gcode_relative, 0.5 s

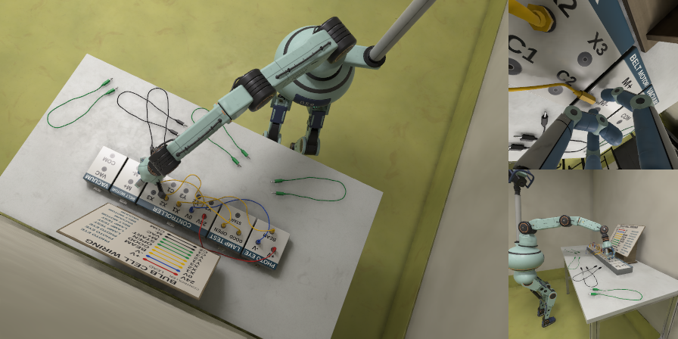R 468 -593 68, -3 -36 -93, -3 -93 36, 33, tips 0 27 99, 20 10 145, -20 12 145. Base. Camera 871 -331 1531, -31 8 -95, -9 99 11

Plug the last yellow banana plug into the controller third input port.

G91 G1 X0.2 Y0.1 Z17.2 A-1.6 B0.4 C-1.5 S33.4
M100 (thumb) 0.0 -0.1 2.2
